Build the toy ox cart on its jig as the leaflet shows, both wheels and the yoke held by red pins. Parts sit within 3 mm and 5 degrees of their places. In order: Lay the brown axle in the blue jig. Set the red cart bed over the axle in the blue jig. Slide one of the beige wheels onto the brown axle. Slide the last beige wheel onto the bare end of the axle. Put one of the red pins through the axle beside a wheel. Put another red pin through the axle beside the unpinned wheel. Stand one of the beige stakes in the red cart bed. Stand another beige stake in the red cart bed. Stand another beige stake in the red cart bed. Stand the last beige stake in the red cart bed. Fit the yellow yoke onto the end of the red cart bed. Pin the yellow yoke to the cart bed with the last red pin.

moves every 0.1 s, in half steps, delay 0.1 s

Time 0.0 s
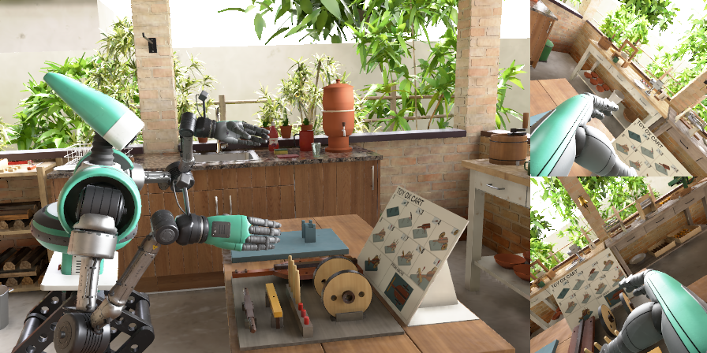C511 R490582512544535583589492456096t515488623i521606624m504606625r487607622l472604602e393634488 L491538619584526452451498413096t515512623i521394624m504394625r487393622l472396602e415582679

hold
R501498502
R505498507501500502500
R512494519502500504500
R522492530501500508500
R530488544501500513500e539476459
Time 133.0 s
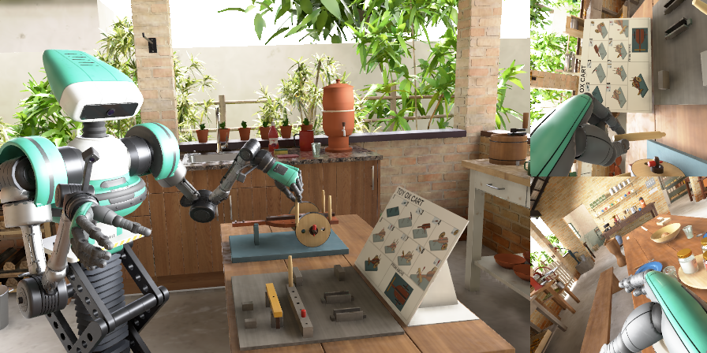C511 R438564443589535471472492404096t515488623i521606624m504606625r487607622l472604602e361620510 L520591626537583540423503564000t515462624i516442625m507455563r490457556l478458551e435607662

L481492613502496499500
L484494614502496499500e459512505
L486496613
L488498614
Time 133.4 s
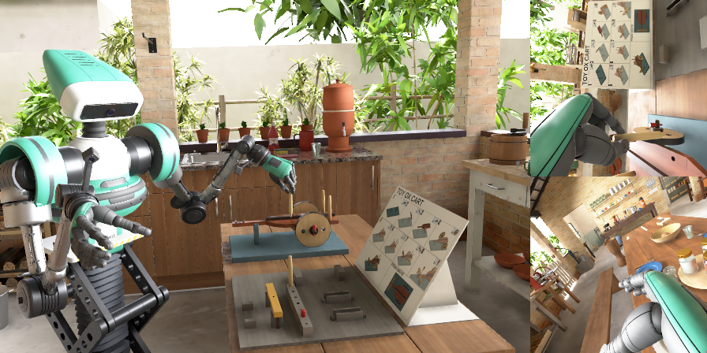C511 R438564443589535471472492404096t515488623i521606624m504606625r487607622l472604602e361620510 L516590649537583542422503562000t515462624i516442625m507455563r490457556l478458551e426609663

L493502614500498500500
L498508610
L504516601
L508524579502498499500
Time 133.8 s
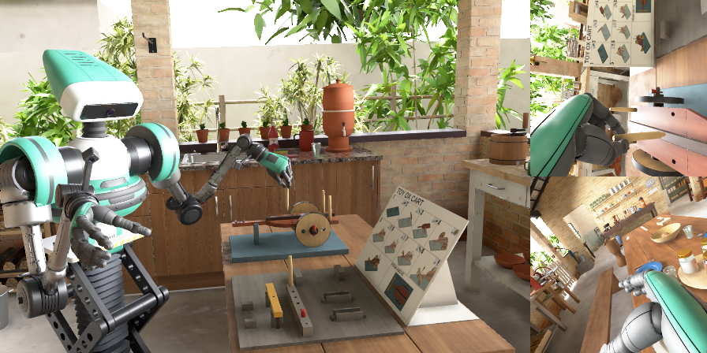C511 R438564443589535471472492404096t515488623i521606624m504606625r487607622l472604602e361620510 L515591671536583541421504562000t515462624i516442625m507455563r490457556l478458551e422609665

L510532552
L506528528
L502514510
hold
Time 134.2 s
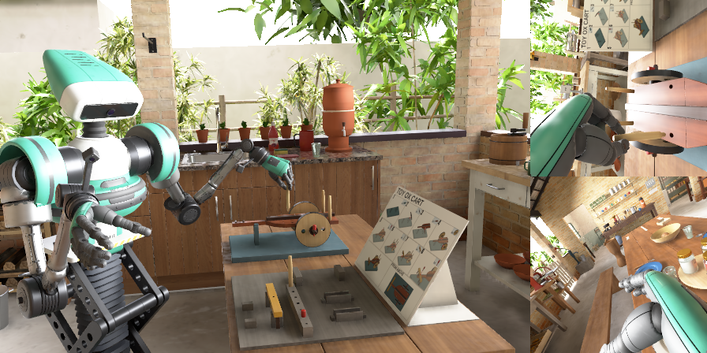C511 R438564443589535471472492404096t515488623i521606624m504606625r487607622l472604602e361620510 L516596681536583542421503561000t515462624i516442625m507455563r490457556l478458551e420610665

L499500498
hold
hold
L500504500
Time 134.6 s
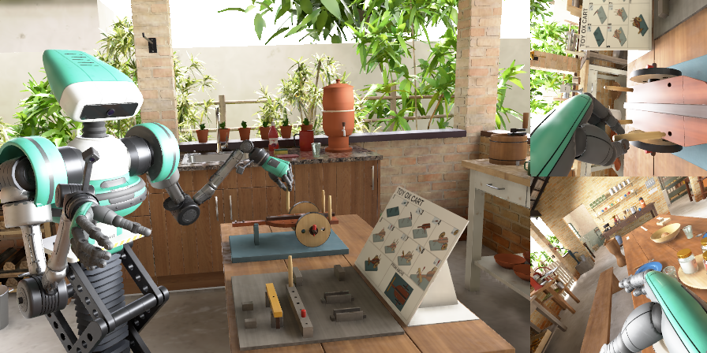C511 R438564443589535471472492404096t515488623i521606624m504606625r487607622l472604602e361620510 L516597681536583543421503561000t515462624i516442625m507455563r490457556l478458551e420610665

L498510501497498499500
L498514501
L498514501
L497514499
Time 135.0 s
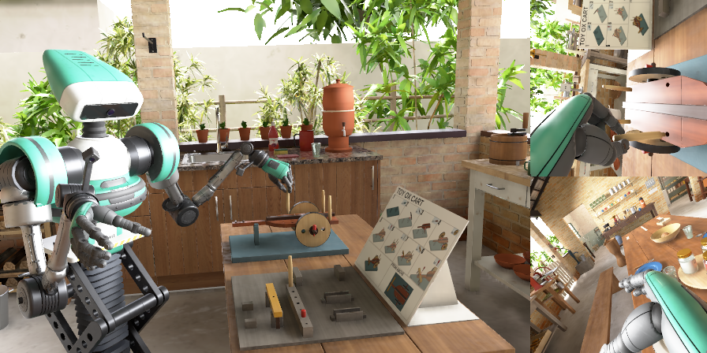C511 R438564443589535471472492404096t515488623i521606624m504606625r487607622l472604602e361620510 L516599681536583542420504560000t515462624i516442625m507455563r490457556l478458551e419611664

L497516499t502491497
L500518500
L500518500
L500514500
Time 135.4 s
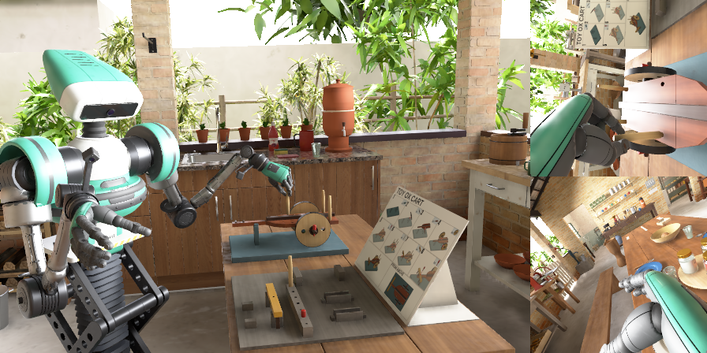C511 R438564443589535471472492404096t515488623i521606624m504606625r487607622l472604602e361620510 L516602681536583542420504560000t515463624i516442625m507455563r490457556l478458551e417612662

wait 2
Lt501493498i501506498
Lt500498499i500502499
Lt500501500i500499500
Lt500502500i500499500
Li500498500
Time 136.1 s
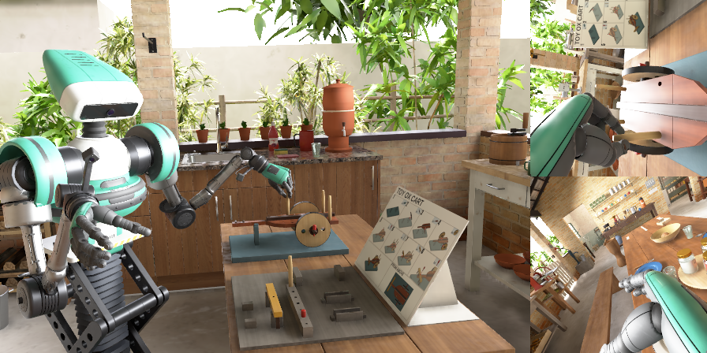C511 R438564443589535471472492404096t515488623i521606624m504606625r487607622l472604602e361620510 L516603681536583542420504560002t515465624i516440625m507455563r490457556l478458551e417612662

Lt501502500i500498500
Lt500505500i499495500m500500502r500501501l500501501
Lt500505500i499497500r500501502
Lm500501507r500502506l500501504
Lm500501504r500501504l500501504
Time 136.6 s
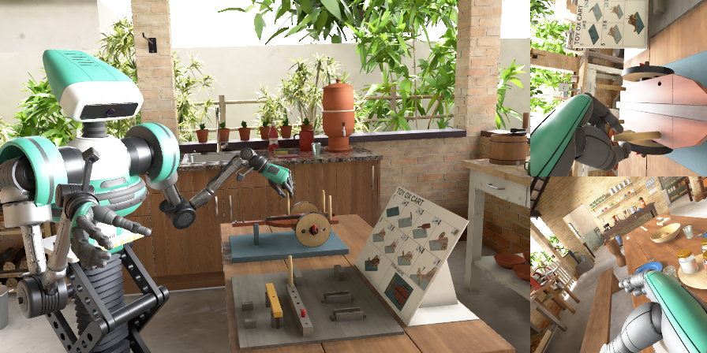C511 R438564443589535471472492404096t515488623i521606624m504606625r487607622l472604602e361620510 L516603681536583542420504560008t515469624i515436625m507456566r490458558l478459552e417612662

L500496500m500503505l501501506
L500480500m500501504r500502503
L499462498r500502504l501501504
L500452491l500500502
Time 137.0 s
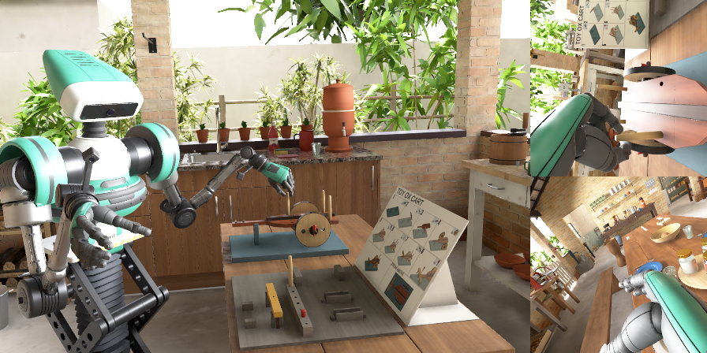C511 R438564443589535471472492404096t515488623i521606624m504606625r487607622l472604602e361620510 L516600681536583542420504560008t515470624i515436625m507458572r490461563l479461558e418611663

L499454478t500502500i500499500m499499502r500500502
L500464450r500499501
L501474421500502500500r500499501
L501488397m500499501
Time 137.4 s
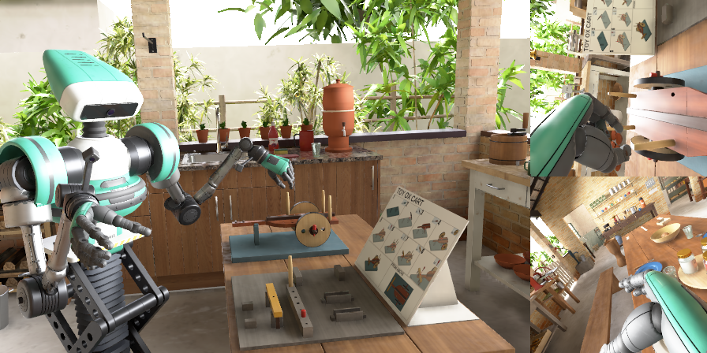C511 R438564443589535471472492404096t515488623i521606624m504606625r487607622l472604602e361620510 L516592672536583542421504561011t515471624i515435626m506457573r490460565l478461559e422610664

L500496384500502500500e514508483
L500504378500502500500r500500501
L500506378500504500500
L500510380501504502500
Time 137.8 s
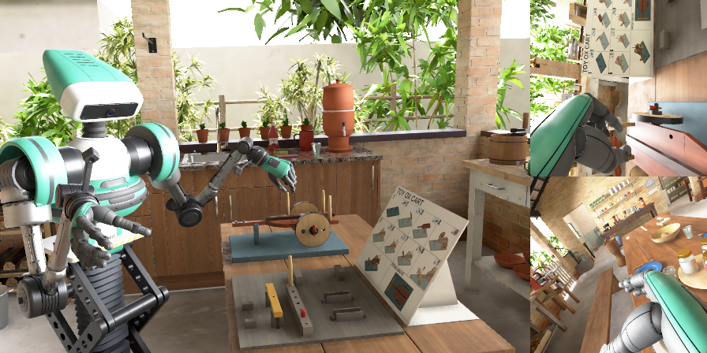C511 R438564443589535471472492404096t515488623i521606624m504606625r487607622l472604602e361620510 L516593649537583542421504562011t515471624i515435626m506456574r490460566l479461559e425611662

L500512380
L499514381500504500500
L498514379500504500500
L496514380501504502500
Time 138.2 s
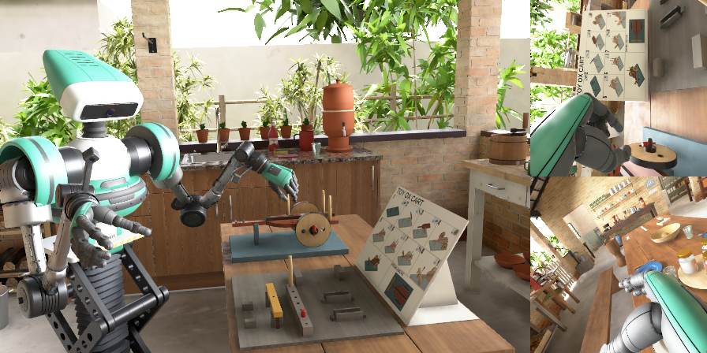C511 R438564443589535471472492404096t515488623i521606624m504606625r487607622l472604602e361620510 L516595625537583542423503563011t515471624i515435626m506456574r490460566l479461559e432610659

L497516382
L495518382500504500500e545502452
L494518381498504501500
L491520379498506501500
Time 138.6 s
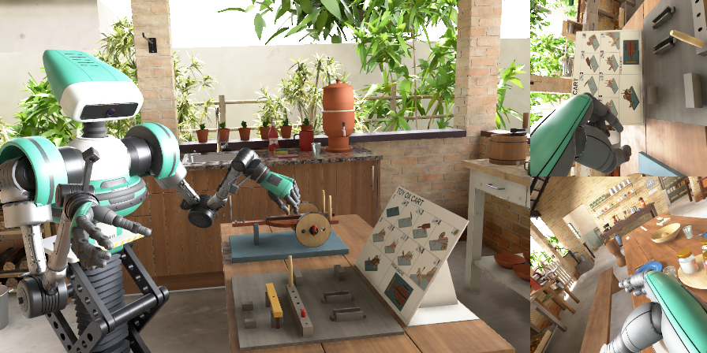C511 R438564443589535471472492404096t515488623i521606624m504606625r487607622l472604602e361620510 L516599601537583541424502565011t515471624i515435626m506456574r490460566l479461559e442610650

L491520379
L490522380500504500500
L489524383
L489530389500504500500
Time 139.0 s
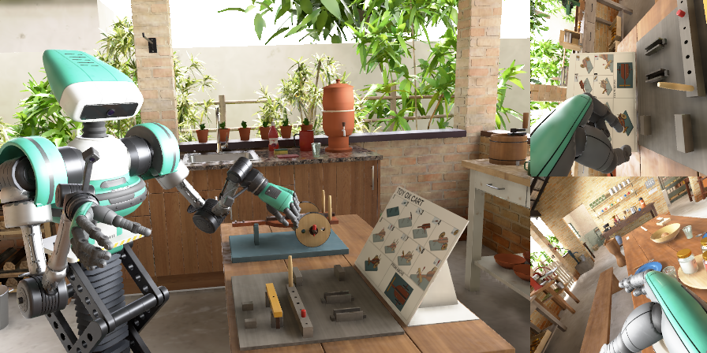C511 R438564443589535471472492404096t515488623i521606624m504606625r487607622l472604602e361620510 L514603577538583541425502566011t515471624i515435626m506456574r490460566l479461559e449610636

L489534400
L490538426
L492536451
L495526478
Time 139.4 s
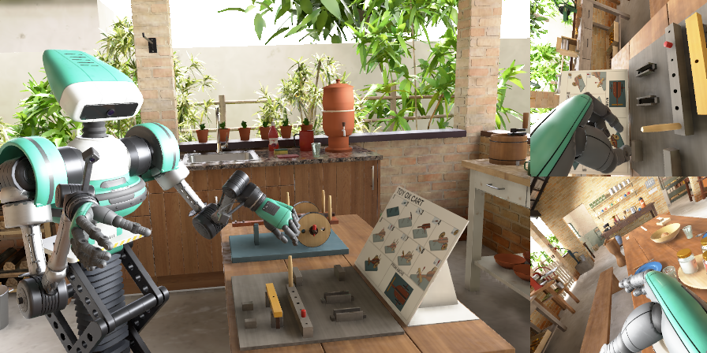C511 R438564443589535471472492404096t515488623i521606624m504606625r487607622l472604602e361620510 L513610561538583540426502567011t515471624i515435626m506456574r490460566l479461559e449611625

hold
hold
hold
hold
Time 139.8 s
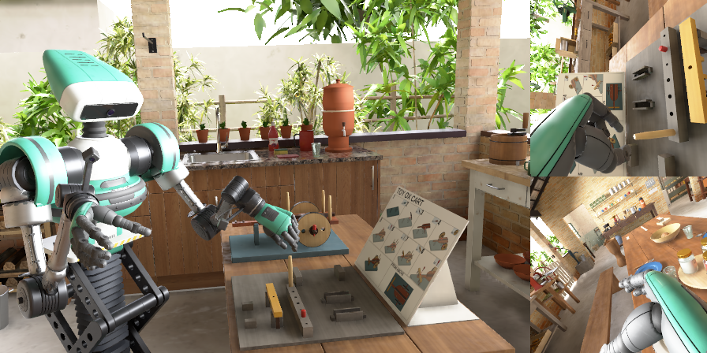C511 R438564443589535471472492404096t515488623i521606624m504606625r487607622l472604602e361620510 L512611560538583540426502567011t515471624i515435626m506456574r490460566l479461559e448612625

L500518500
L500536500501500502500
L500544500
L501538502
L500528500
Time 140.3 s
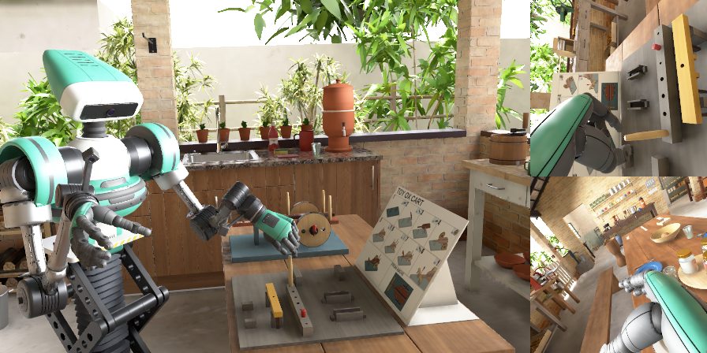C511 R438564443589535471472492404096t515488623i521606624m504606625r487607622l472604602e361620510 L513618560538583540426501567011t515471624i515435626m506456574r490460566l479461559e446613627

L500514500
hold
hold
Lt500497500i500503500
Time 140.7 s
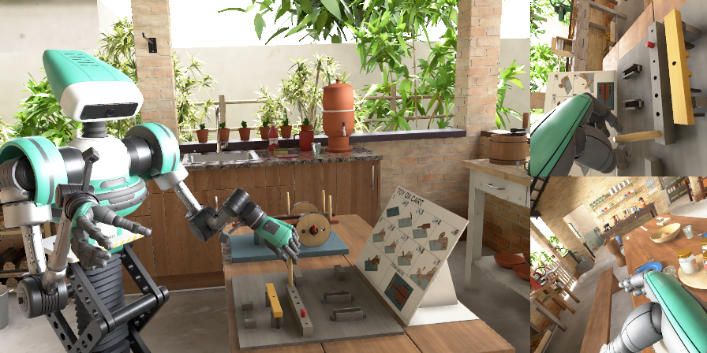C511 R438564443589535471472492404096t515488623i521606624m504606625r487607622l472604602e361620510 L513621560538583540426501567011t515471624i515435626m506456574r490460566l479461559e445614628

Lt500495500i500505500
Li500506500
Lt500496500i500506500
Lt500496500i501506500
Lt500496500i501506500
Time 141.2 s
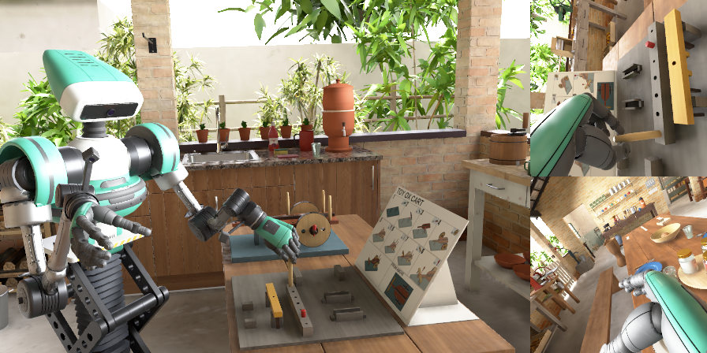C511 R438564443589535471472492404096t515488623i521606624m504606625r487607622l472604602e361620510 L513621560538583540426501567003t515466624i516441626m506456574r490460566l479461559e445614628

Lt500499500
Lt501496499i501505498r500500499
Lt501491497i501509496m500500497r500500497l500500497
Ll501500497
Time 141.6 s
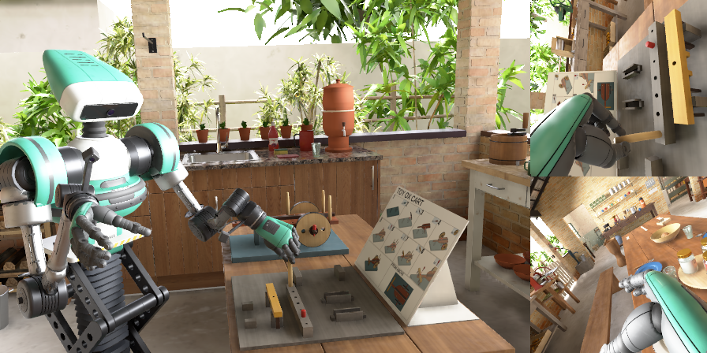C511 R438564443589535471472492404096t515488623i521606624m504606625r487607622l472604602e361620510 L513621560538583540426501567001t515466625i516444626m506456574r490460566l479461559e445614628

Lt501489497i501509497m500500497r500500497
Lt501490497m500500497r500500497l501499498
Lm500500497l500500498
Li502510497m500500497r500500497l500500498
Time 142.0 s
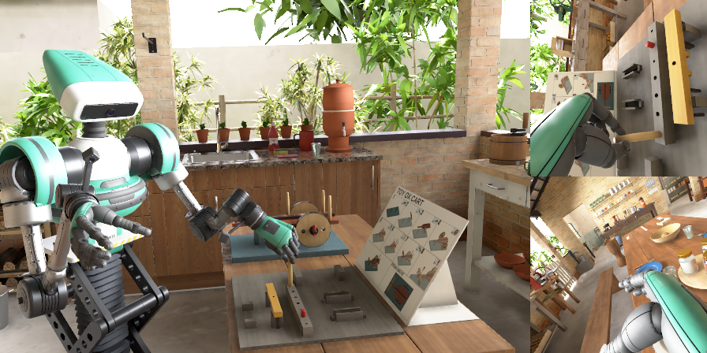C511 R438564443589535471472492404096t515488623i521606624m504606625r487607622l472604602e361620510 L513621560538583540426501567000t515465624i516444626m506456570r490460562l479460556e445614628

Lm500500497r500500497l500500498
hold
L500490500m500500497r500499497l500499498
L500474500
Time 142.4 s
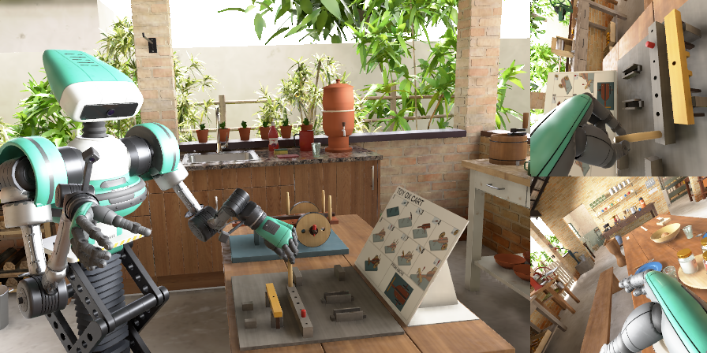C511 R438564443589535471472492404096t515488623i521606624m504606625r487607622l472604602e361620510 L513620560538583540426501567000t515465624i517444626m506456566r491460559l479460553e445613628

L500456504m500500497l500499498
L501446513r499499499
L502444536
L504446564500498500500
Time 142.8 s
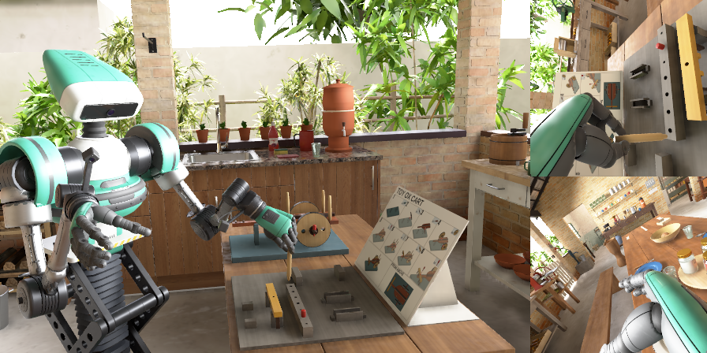C511 R438564443589535471472492404096t515488623i521606624m504606625r487607622l472604602e361620510 L513611563538583540426501567000t515465624i517444626m506456564r490459557l478459551e448612627

L505450592m500499499r500498499l500499499
L505456607500496500500
L506460615
L507464617501496502500
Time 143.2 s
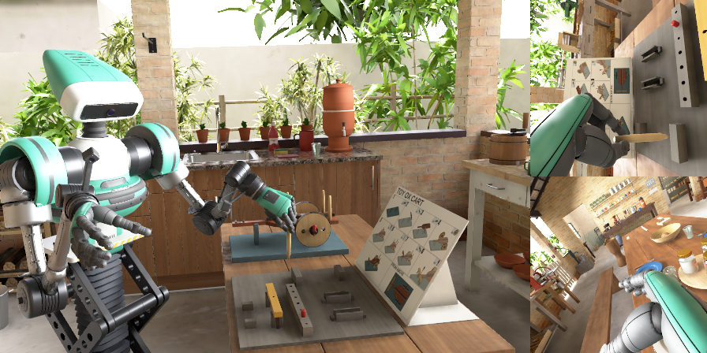C511 R438564443589535471472492404096t515488623i521606624m504606625r487607622l472604602e361620510 L513602583537583540425502566000t515465624i517444626m506455563r490457556l478458550e447611640

L507468617501496502500
L507472617
L508474619502496499500
L510474620502494499500
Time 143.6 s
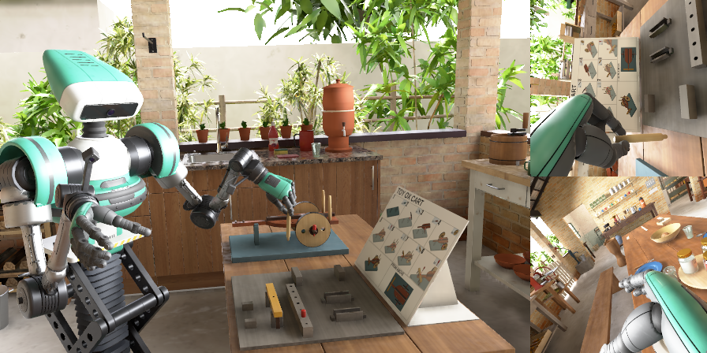C511 R438564443589535471472492404096t515488623i521606624m504606625r487607622l472604602e361620510 L515596606536584541424501565000t515465624i517444626m506455563r490457556l478458550e441609653

L510478620t503491498
L510480620501496502500
L510486620501496502500
L513490621502496499500
